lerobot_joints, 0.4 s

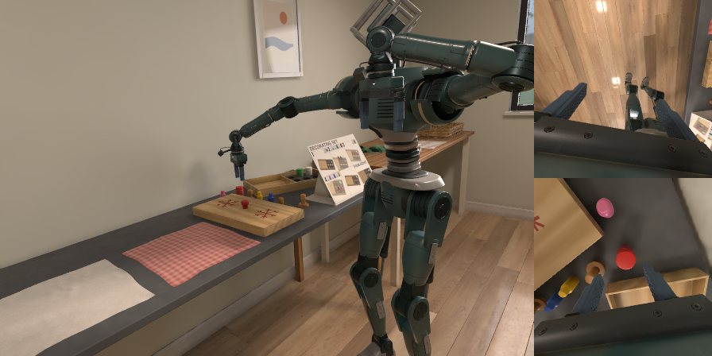R joints 82 63 -119 42 -65 64 -26, 440 -637 914, 0 -1 -100, 0 -100 1, 64. L joints 118 68 -91 117 -69 106 -127, 359 293 1222, 0 0 -100, 1 -100 0, 110. Torso joints 501. Base. Camera 996 1000 1336, -38 -89 -25, -91 41 -8
{"right_j1.pos": 82.2, "right_j2.pos": 62.9, "right_j3.pos": -118.9, "right_j4.pos": 41.6, "right_j5.pos": -64.6, "right_j6.pos": 64.2, "right_j7.pos": -25.9, "right_grip.pos": 58, "left_j1.pos": 117.7, "left_j2.pos": 67.8, "left_j3.pos": -91.3, "left_j4.pos": 117.4, "left_j5.pos": -68.9, "left_j6.pos": 106.4, "left_j7.pos": -126.9, "left_grip.pos": 100, "t1.pos": 500.5, "forward.pos": 0.0, "left.pos": 0.0, "turn_left.pos": 0.0}

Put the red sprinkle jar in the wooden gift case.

{"right_j1.pos": 78.3, "right_j2.pos": 60.4, "right_j3.pos": -117.7, "right_j4.pos": 36.8, "right_j5.pos": -62.0, "right_j6.pos": 63.5, "right_j7.pos": -28.5, "right_grip.pos": 57, "left_j1.pos": 117.7, "left_j2.pos": 67.7, "left_j3.pos": -91.3, "left_j4.pos": 117.3, "left_j5.pos": -68.9, "left_j6.pos": 106.4, "left_j7.pos": -126.9, "left_grip.pos": 100, "t1.pos": 500.5, "forward.pos": 0.0, "left.pos": 0.0, "turn_left.pos": 0.0}
